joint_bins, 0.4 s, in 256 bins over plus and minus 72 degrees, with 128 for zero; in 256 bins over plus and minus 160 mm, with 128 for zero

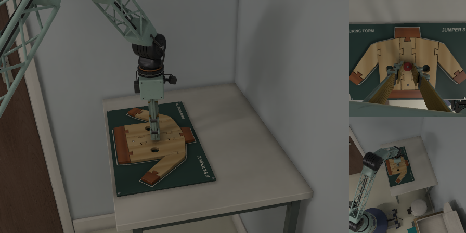R joints -47 46 95 0 39 -125, 594 605 52, 0 0 -100, -15 -99 0, 31. Torso joints 80. Base. Camera 440 -657 903, 15 83 -53, 98 -20 -3

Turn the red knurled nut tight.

128 128 128 128 128 189 37 128 128 128 128
